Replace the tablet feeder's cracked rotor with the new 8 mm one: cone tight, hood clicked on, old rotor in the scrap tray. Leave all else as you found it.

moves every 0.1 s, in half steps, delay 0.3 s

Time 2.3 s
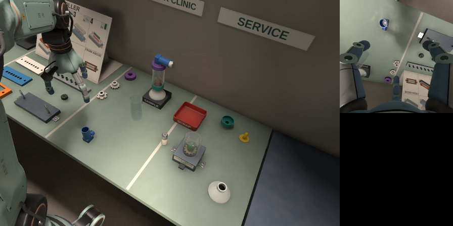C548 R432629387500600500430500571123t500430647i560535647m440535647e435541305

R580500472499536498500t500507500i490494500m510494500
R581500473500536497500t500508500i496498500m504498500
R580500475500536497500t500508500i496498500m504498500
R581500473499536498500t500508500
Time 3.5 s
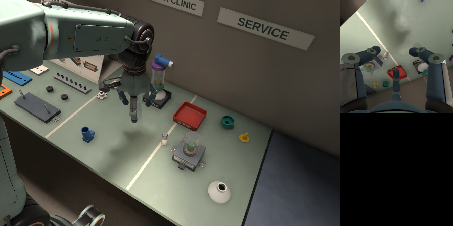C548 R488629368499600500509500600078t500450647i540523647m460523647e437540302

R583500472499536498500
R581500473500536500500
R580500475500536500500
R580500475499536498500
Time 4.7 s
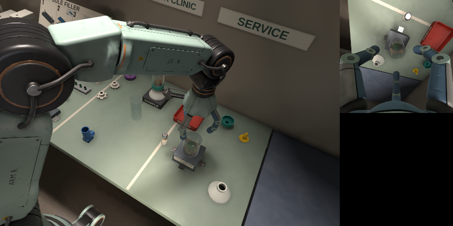C548 R529630354500600500565500576084t500450647i543525647m457525647e455547311

R506518501500508500500t500503500i496498500m504498500
R513536500500518500500t500512499i485491498m515491498
R513554500500528500500t500505500i494497500m506497500
R508562501500534500500t500516497i481489496m519489496
R506564501500534500500t500497501i505503501m495503501
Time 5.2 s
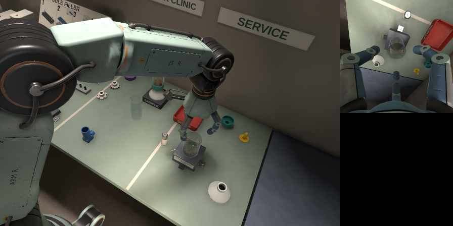C548 R530633354500600500568500573080t500452647i542524647m458524647e456548311

R503562500500530500500t500495501
R500552500500520500500
R500538500
R500516500
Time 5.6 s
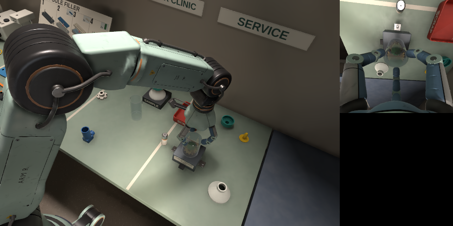C548 R532646354500600500584500555059t500460646i532518646m469518646e461550314

R499504498
hold
R500500500t500506500i495497500m505497500
Rt500512500i489494500m510494500
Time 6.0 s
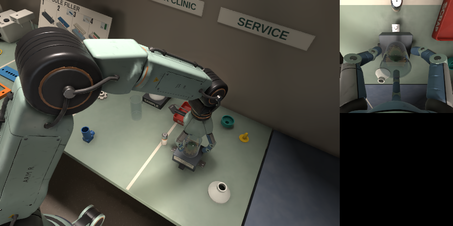C548 R532653354500600500587500550073t500455647i539522647m461522647e463552315

Rt500513500m511494500
Rm507496500
Rt500508497i491495497m508495497
Rt500518493i479487491m520488491
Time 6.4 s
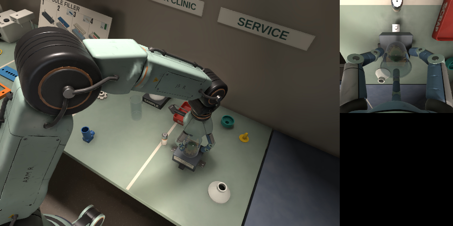C548 R531653354500600500587500550056t500464647i531518647m469518647e463552315

Rt500527488i468481482m531482483
hold
Rm530482484
hold
hold
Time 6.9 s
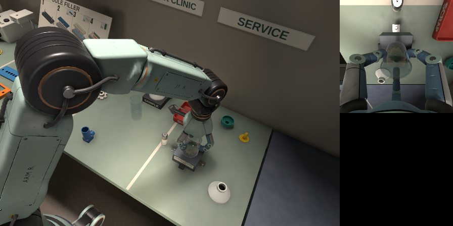C548 R531653354500600500587500550052t500466646i529517646m471517646e463552315

R500490500
R500480500
R500462500
R499452498
R499442496
R494444489
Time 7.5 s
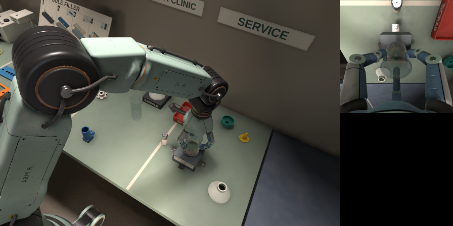C548 R531650354500600500587500550051t500466646i529517646m471517646e462552315

R483460470
R473482447
R464504429
R459522420
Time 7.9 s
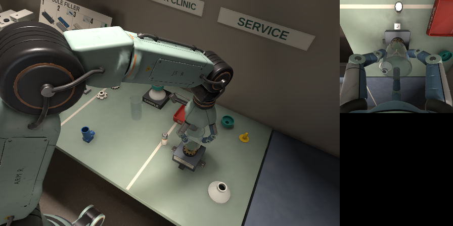C548 R530638351500600500587500550051t500466646i529517646m471517646e457548311

R458538418
R461554426
R471570444
R479580461i470480484m529481484
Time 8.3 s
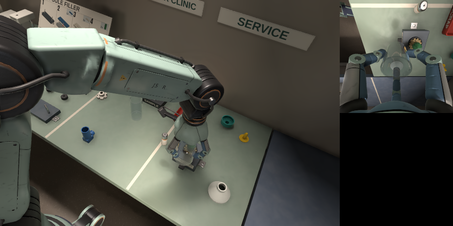C548 R522641336500600500587500550051t500466646i529517646m471517646e449544306

R490572478
R495558491
R499542498
R500528500t500520493i477485489m523485489
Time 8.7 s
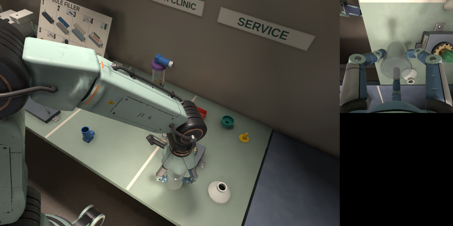C548 R516656325500600500587500550051t500466646i529517646m471517646e447543304

R500512500t500507498i492495497m508495497
Rt500499500i501500500m499500500
Rt500497500i502501500m497501500
Rt500495500i504502500m496502500
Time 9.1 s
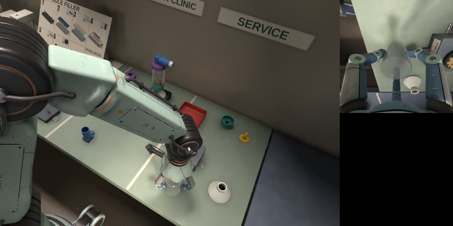C548 R516664324500600500587500550052t500466646i529517646m471517646e452545306

Rt500493500i507504500m493504500
hold
Ri504502501m496502501
hold
hold
